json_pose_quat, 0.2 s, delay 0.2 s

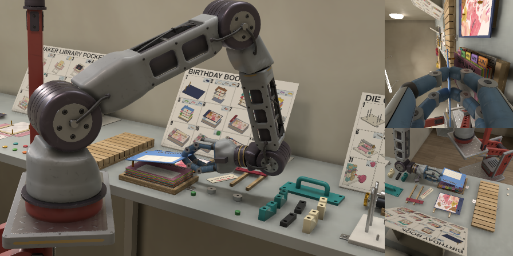R 617 322 85, -76 62 -19, 14 -13 -98, 0, tips 19 -5 146, 18 7 146, -18 7 146, -18 -5 145. Base. Camera 326 -1056 557, 20 94 -27, 98 -19 6
{"arm": {"position": [0.617, 0.322, 0.085], "rotation": [0.574, -0.697, -0.328, 0.277], "gripper": 0.000, "thumb": [0.019, -0.005, 0.146], "index": [0.018, 0.007, 0.146], "middle": [-0.018, 0.007, 0.146], "ring": [-0.018, -0.005, 0.145]}, "base": [0.000, 0.000, 0.000]}

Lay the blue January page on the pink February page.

{"arm": {"position": [0.617, 0.321, 0.073], "rotation": [0.568, -0.702, -0.330, 0.275], "thumb": [0.019, 0.024, 0.126], "index": [0.018, -0.036, 0.111], "middle": [-0.018, -0.035, 0.114], "ring": [-0.018, 0.034, 0.114]}}
